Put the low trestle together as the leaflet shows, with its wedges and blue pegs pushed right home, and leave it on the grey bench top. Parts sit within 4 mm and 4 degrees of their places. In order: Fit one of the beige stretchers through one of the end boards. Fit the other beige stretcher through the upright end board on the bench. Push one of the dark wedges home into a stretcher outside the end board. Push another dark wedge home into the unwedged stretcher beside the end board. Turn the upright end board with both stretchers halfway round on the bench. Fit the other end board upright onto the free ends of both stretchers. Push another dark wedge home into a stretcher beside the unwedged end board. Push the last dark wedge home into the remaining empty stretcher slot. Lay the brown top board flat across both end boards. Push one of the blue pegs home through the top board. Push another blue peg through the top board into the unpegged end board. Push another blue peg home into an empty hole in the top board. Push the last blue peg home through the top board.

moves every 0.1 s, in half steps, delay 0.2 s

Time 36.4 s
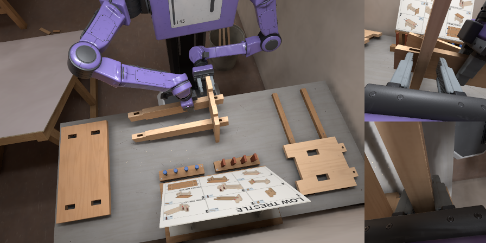C567 R500738365520598503482500598029e418640360 L520724378517500401401500483044e593708438

L497502547500504500500
L502504561497508495500
L509504557494514490500
L523508542492524483500
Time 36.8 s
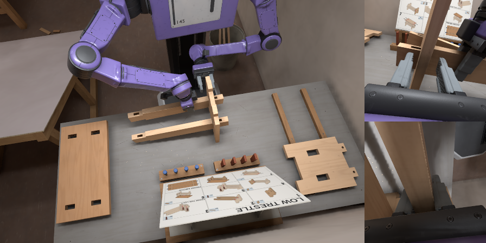C567 R500737365519598503482500598028e418640360 L520724384515499401401501485044e594708441

L537510525489532480488
L547512509488536476500e582436461
L550512500486538475500
L553512490487538473500
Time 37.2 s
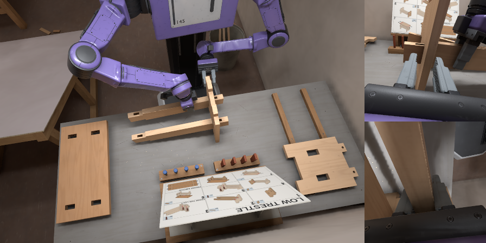C567 R500738365519598503482500598028e418640360 L525726389499493400401511501032e605702439

L552512484487538473500
L553510475487538471500
L552510471487538471500
L551508467487538471500
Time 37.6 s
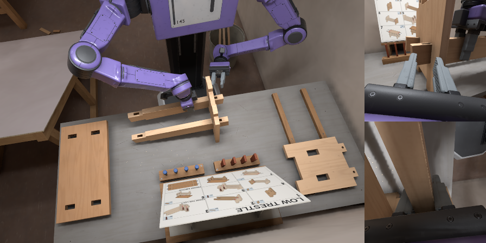C567 R500738365519598503482500598028e418640360 L532728387478488403405524518032e614692434

L550508464489538472500
L546508461490538470500
L545508457490538470500
L542506454490536470500
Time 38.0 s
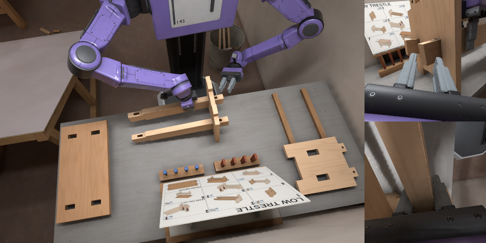C567 R500738365519598503482500598028e418640360 L541729382455487411416541536032e623678429

L539504451488536468500
L536502448490536468500e507434467
L532502445491536466500e501436461
L531502442491534466500e495438457
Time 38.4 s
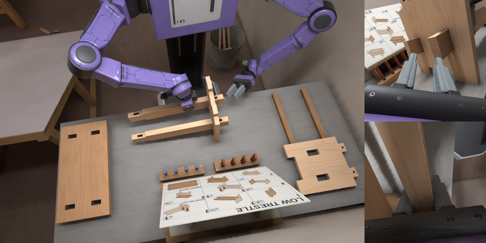C567 R500738365519598503482500598028e418640360 L548730373434492426437559550032e628663424

L527502441491534466500
L525500441491534464500
L522498444493532467500
L516498459494522476500
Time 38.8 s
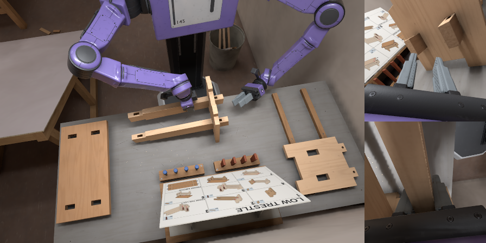C567 R500738365519598503482500598028e418640360 L552731364421501439457571556032e627656419

hold
hold
L502500501501500498500
hold
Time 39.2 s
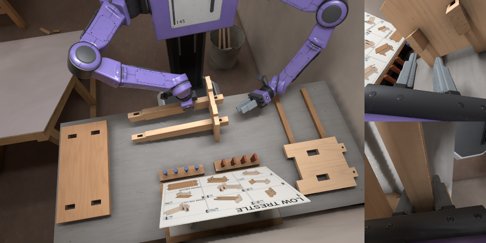C567 R500738365519598504482500598028e418640360 L555731358415510449474577558032e624649413

hold
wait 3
L499498504
hold
hold
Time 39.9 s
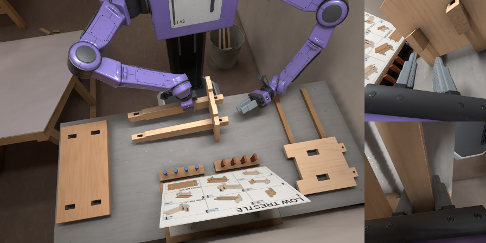C567 R500738365519598503482500598028e418640360 L555731358415511448474577559032e624648413

hold
hold
Le511512520
L498500501e522524541
L499500502e527536558
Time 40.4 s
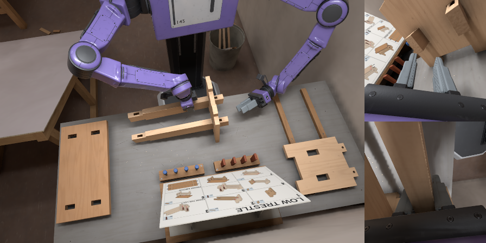C567 R500738365519598503482500598028e418640360 L555731358415511448474577559032e625649414

Le527540566
R499496502 Le522540562
Le518540561
Le513538556
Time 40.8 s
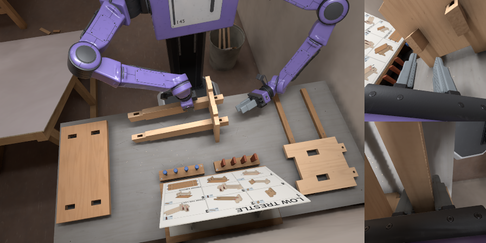C567 R500738365519598503482500598028e418640360 L554731358415511448474577559032e629655424

Le510536553
Le506534545
Le503534542
L502500499498502499500e500530535
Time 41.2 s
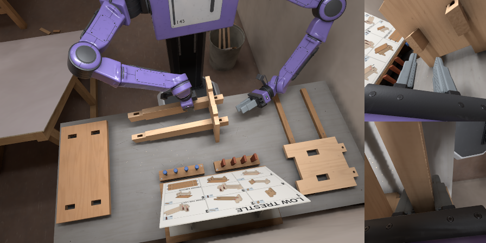C567 R500738365519598503482500598028e418640360 L554731358415511449474577559032e631659430

L507500483497508489500e499514512
L512498464494518477500e497494481
L515496448493526467500e495476457
L516496442494528463500
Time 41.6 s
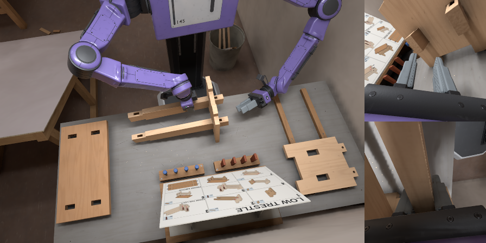C567 R500738365519598503482500598028e418640360 L555731357414513450478578558032e631664435

L514496442495528459500
L512494443493526459500
L509494444494524457500
L507494446494522457500
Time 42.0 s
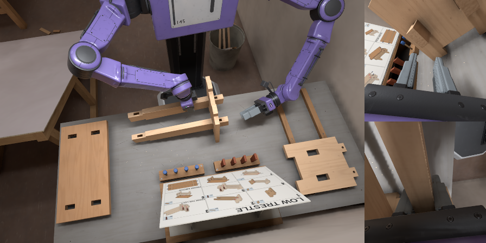C567 R500738365519598503482500598028e418640360 L557730348412529463504582557032e630659426

L505494445494520455500
L503492447492520454500
L500492448492518454500
L498492449490516454500
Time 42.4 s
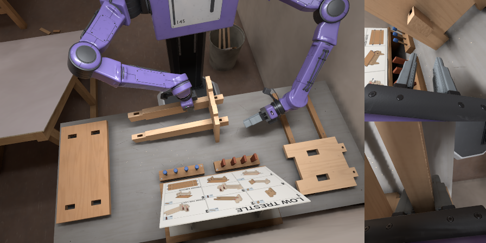C567 R500738365519598503482500598028e418640360 L558729338417549473531580551032e626650415

L498494449490516454500
L495494451490514454500
L495494451491514452500
L495492453491512452500
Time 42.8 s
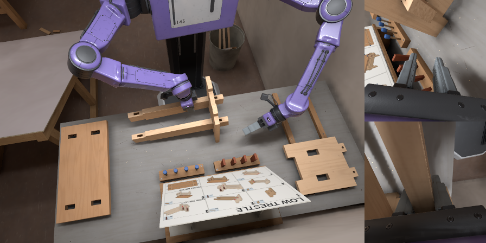C567 R500738365519598503482500598028e418640360 L558728330430568477556571542032e619641405

L495492453489512451500
L496492455488510453500
L496494455488510453500
L495494457488510453500
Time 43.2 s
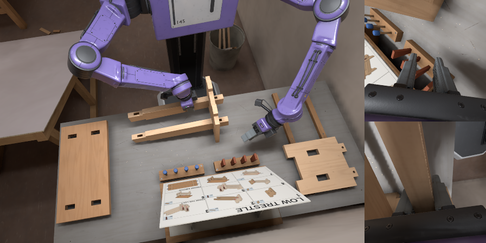C567 R500738365519598503482500598028e418640360 L557728322449583477576556534032e607630396

L496496455486510453500
L496498455486510453500
L499502458486508453500
L501504459486508453500
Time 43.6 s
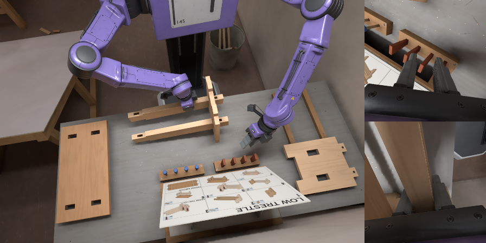C567 R500738365519598503482500598028e418640360 L556727314471592473590535525032e591622389

L502508463488508455500e393490476
L502508465489506459500e407502482
L501508473490506468500e429506488
L503506482492504477500
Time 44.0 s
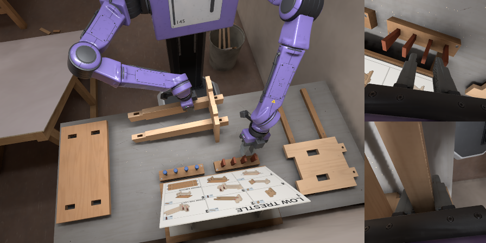C567 R500738365519598503482500598028e418640360 L556728307495594467597512519032e573619385

L503502490
hold
hold
hold
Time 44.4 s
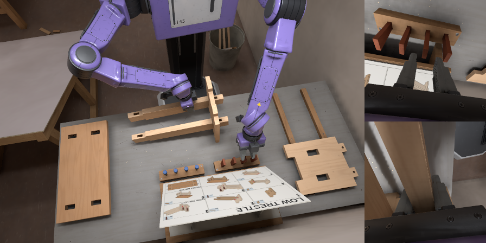C567 R500738365519598503482500598028e418640360 L557729304506593463599501516032e567620384

L498512501
L497524503
L497536503
L497538503
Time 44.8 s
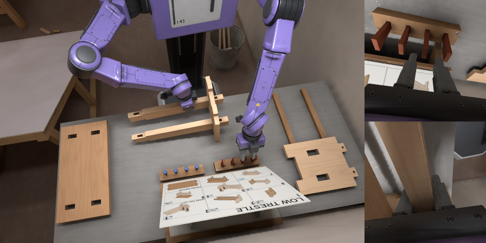C567 R500738365519598503482500598028e418640360 L557730304506593463599500516032e566621384

L497536503
L499532504
L499524504
L499518502
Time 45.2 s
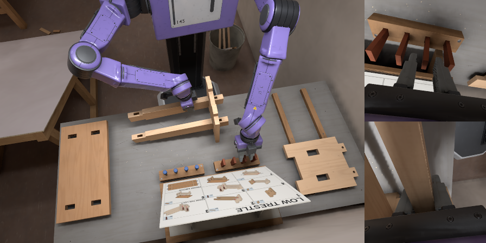C567 R500738365519598503482500598028e418640360 L556737304506593463599500516032e565626382

hold
L499504502
L499502502
L499500502501500498468
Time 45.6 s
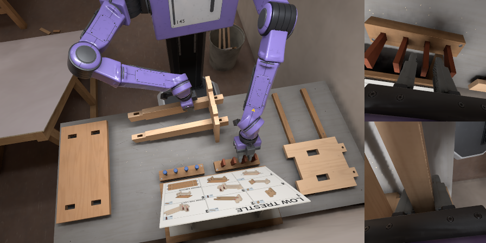C567 R500738365519598503482500598028e418640360 L556739304506593463599500516032e564627382

hold
hold
hold
L500496500
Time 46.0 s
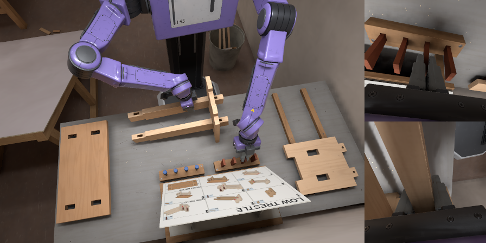C567 R500738365519598503482500598028e418640360 L556739304506593463599500516008e564628382

L499474502502502501500
L499450504504504501500
L496430505511510499500
L491424510515516498500
L487424517519526497500
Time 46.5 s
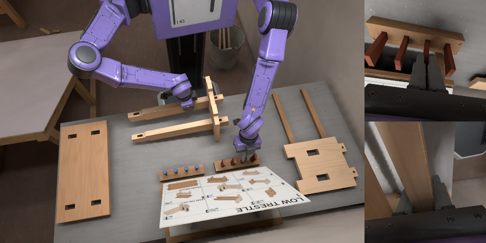C567 R500738365519598503482500598028e418640360 L556735305506593464599500515008e566623383

L482426526521534498500
L480430536519542499500
L475432543514546502500
L474436549508548502500
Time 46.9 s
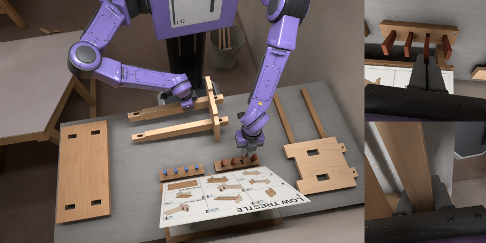C567 R500738365519598503482500598028e418640360 L554722307503596474600497500008e572616386

L472438554503548503500e552454536
L471442558501548504500e554456538
L472444561501550504500
L471444565499550504500
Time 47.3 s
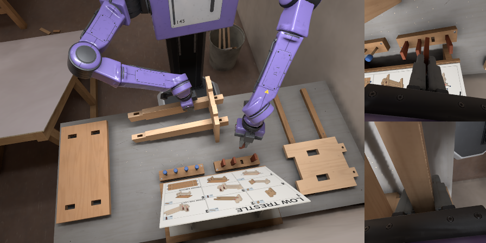C567 R500738365519598503482500598028e418640360 L549712315496597478596498474008e580608391

L473446567496550505500
L472448569496550505500
L472452571496550505500
L471458575496550505500
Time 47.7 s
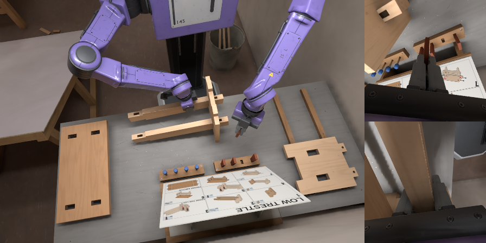C567 R500738365519598503482500598028e418640360 L545703326487597479585500448008e588602399

L472464577496550505500
L471476581496550505500e554498538
L474486586497548503500e551504533
L473498590497548503500e548510530
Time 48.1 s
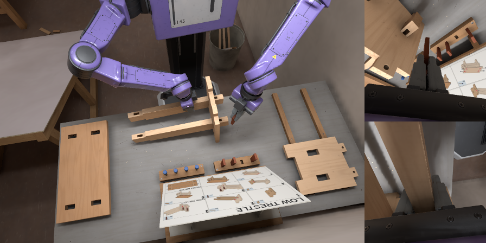C567 R500738365519598503482500598028e418640360 L540696338479596481567501426008e597599406

L474506592499550504500e542512527
L471512596498550506500e538514521
L469514595498548506500e532514517
L464518590499544504500e523514508
